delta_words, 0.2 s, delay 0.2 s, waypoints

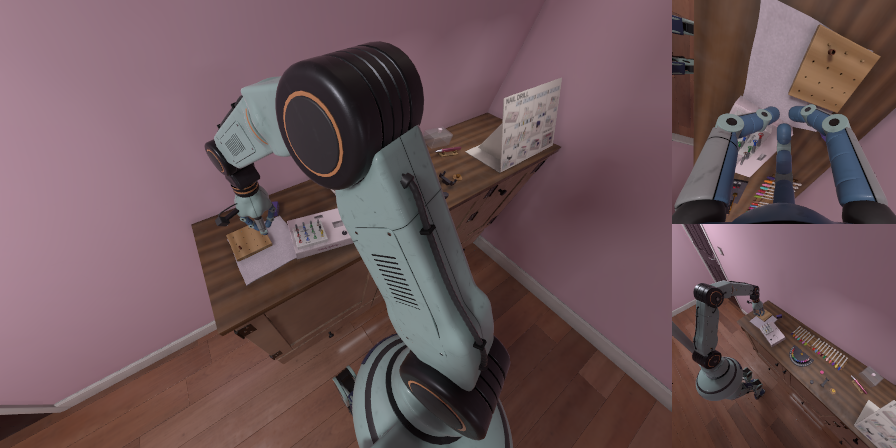R -214 522 403, 1 100 0, -41 0 91, 13, tips 0 -15 147, 13 7 147, -13 7 146. Base. Head -31 52. Camera 645, 0 78 62, 100 0 0

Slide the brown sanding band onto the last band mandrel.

R left 93 down 26 near 9 tipaway 0 open 1t500500500i500500500m500500500 B500500500
